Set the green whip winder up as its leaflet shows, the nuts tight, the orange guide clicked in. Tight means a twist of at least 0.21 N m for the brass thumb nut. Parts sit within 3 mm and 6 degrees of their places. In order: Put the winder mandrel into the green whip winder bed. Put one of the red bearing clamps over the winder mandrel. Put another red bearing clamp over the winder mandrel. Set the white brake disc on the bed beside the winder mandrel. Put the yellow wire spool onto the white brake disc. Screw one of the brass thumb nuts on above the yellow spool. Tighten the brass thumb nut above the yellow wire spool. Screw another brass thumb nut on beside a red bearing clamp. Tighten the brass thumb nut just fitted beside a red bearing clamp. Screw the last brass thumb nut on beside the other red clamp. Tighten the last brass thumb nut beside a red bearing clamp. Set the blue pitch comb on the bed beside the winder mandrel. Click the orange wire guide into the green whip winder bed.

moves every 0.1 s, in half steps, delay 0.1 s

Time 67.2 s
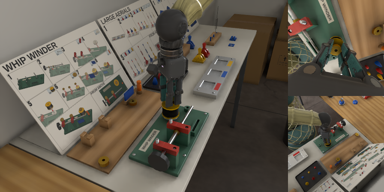C533 R517609415500600500482500598026e605495475

R500502500500608500500
R500502500500610500500
R500502500500610500500
R499502498500610500500
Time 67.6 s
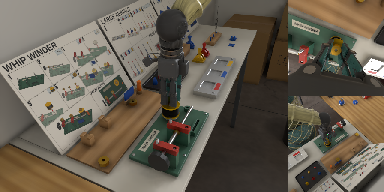C533 R517609415500600500560500580026e604488469

R499502498500610500500
R499502498500610500500
R500502500500610500500
R500502500500610500500
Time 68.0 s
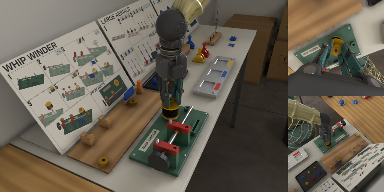C533 R517609415500600500599500511026e603480460

R500502500499610498500
R500502500499610498500e491460436
R500502500502610499500
R499502498502596499500
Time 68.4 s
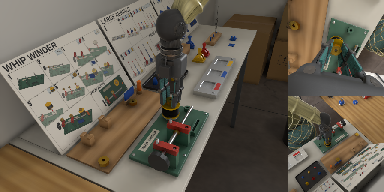C533 R517609415500600499576500435026e601471447

R499502498502576499500
R502504499502564499500e492474424
R502504499499556498500e490468394
R500504500502532499500
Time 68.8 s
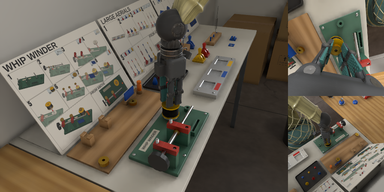C533 R517609415500600499534499406025e600465431

R499502498502510499500
R500502500
hold
R500502500500498500511
